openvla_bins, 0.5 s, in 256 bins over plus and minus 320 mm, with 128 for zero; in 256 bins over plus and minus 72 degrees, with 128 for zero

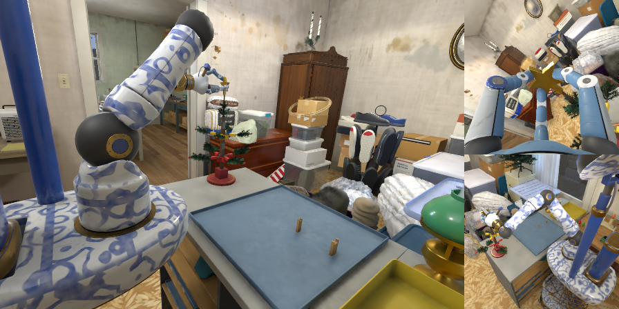R -43 -309 997, 81 -13 57, 7 99 12, 32, tips 0 -23 146, 25 13 146, -19 11 145. Base. Camera 456, 5 -95 -29

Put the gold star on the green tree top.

125 128 126 128 128 128 30 128 128 128 128 128 128 128 128 128 128 128 128
